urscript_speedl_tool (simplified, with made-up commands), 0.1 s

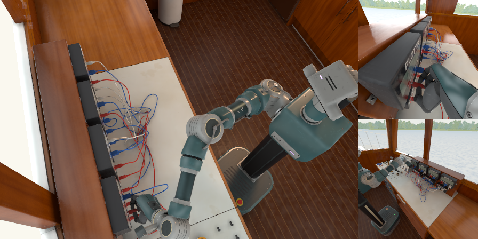R -85 990 132, -52 84 -15, -28 0 96, 0, tips 15 37 105, 18 59 108, 6 45 64, -10 42 57, -21 41 52. Base. Camera 1985, 7 89 46, 100 -8 0

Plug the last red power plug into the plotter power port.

speedl(in_tool([0.018, -0.001, 0.017, -0.02, 0.03, 0.11]), a=5)
rq_move(255)
set_thumb([0.000, 0.000, 0.000])
set_index([0.000, 0.000, 0.000])
set_middle([0.000, 0.000, 0.000])
set_ring([0.000, 0.000, 0.000])
set_little([0.000, 0.000, 0.000])
set_base([-0.003, 0.002, 0.01])
